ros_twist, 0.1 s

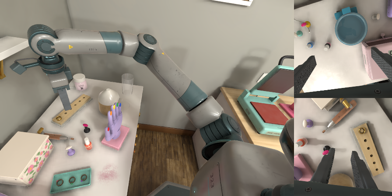R 686 -232 166, 6 -1 -100, 73 -68 5, 38. L 615 389 269, 0 0 -100, 0 -100 0, 128. Base. Camera 326 99 593, 7 -74 -67, -97 -20 12

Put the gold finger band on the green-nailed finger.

right_twist: {linear: {x: 0.174, y: -0.021, z: -0.166}, angular: {x: -0.15, y: -0.16, z: 0.82}}
right_gripper: {position: 0.038}
left_twist: {linear: {x: 0.000, y: 0.000, z: 0.000}, angular: {x: 0.00, y: 0.00, z: 0.00}}
left_gripper: {position: 0.128}
cmd_vel: {linear: {x: 0.000, y: 0.000}, angular: {z: 0.00}}
